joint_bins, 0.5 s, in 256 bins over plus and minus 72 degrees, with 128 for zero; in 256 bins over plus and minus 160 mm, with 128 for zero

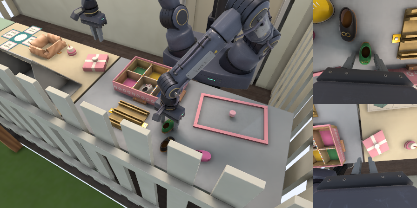R joints 22 3 -18 101 -16 64 -35, 310 -482 181, 0 0 -100, 0 -100 0, 20. L joints -29 58 -6 83 -17 50 27, 501 -13 19, 0 0 -100, -17 -98 0, 56. Torso joints 477. Base. Camera 937 190 732, -55 -32 -77, -47 88 -4

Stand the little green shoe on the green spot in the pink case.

128 128 128 128 128 128 128 46 128 129 128 128 128 128 128 83 128 128 128 128
